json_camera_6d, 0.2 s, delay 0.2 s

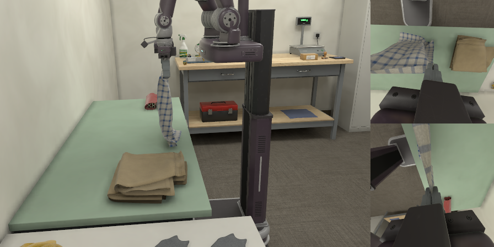R -104 -292 1661, 1 88 48, -100 5 -6, 6. L -82 -218 1441, 4 94 32, -7 33 -94, 3. Base. Camera 759, -2 -95 -32
{"right": {"position": [-0.104, -0.292, 1.661], "rotation": [0.080, 0.474, -0.877, -0.997, 0.048, -0.064], "gripper": 0.006}, "left": {"position": [-0.082, -0.218, 1.441], "rotation": [0.997, -0.018, -0.080, -0.069, 0.327, -0.942], "gripper": 0.003}, "base": [0.000, 0.000, 0.000]}

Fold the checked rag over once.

{"right": {"position": [-0.141, -0.265, 1.667], "rotation": [0.080, 0.473, -0.877, -0.997, 0.044, -0.067], "gripper": 0.005}, "left": {"position": [-0.119, -0.191, 1.447], "rotation": [0.997, -0.014, -0.077, -0.068, 0.325, -0.943], "gripper": 0.002}, "base": [0.000, 0.000, 0.000]}
